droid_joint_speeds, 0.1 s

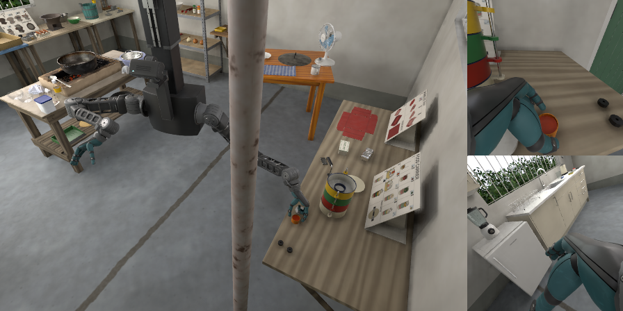R joints 97 69 -90 140 -141 103 -11, 504 -286 297, 81 17 -55, 13 -98 -12, 96, tips 15 -12 123, 21 106 124, 4 106 125, -13 107 122. L joints -10 33 57 84 42 -56 35, 369 794 36, 60 -16 -78, -25 -97 0, 36, tips 15 -12 124, 15 -82 125, 6 -44 74, -10 -40 66. Torso joints 254. Base. Camera 1276 701 1219, -72 -19 -66, -25 97 -1

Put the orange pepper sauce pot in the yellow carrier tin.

[0.00, 0.00, 0.00, 0.00, 0.00, 0.00, 0.00, 0.00, 0.000, 0.000, 0.000, 0.000, 0.000, 0.000, 0.000, 0.000, 0.000, 0.000, 0.000, 0.000, 0.00, 0.00, 0.00, -0.01, 0.00, 0.01, 0.00, 0.62, 0.000, 0.000, 0.000, 0.000, 0.000, 0.000, 0.000, 0.000, 0.000, 0.000, 0.000, 0.000, 0.000, 0.000, 0.000, 0.00]
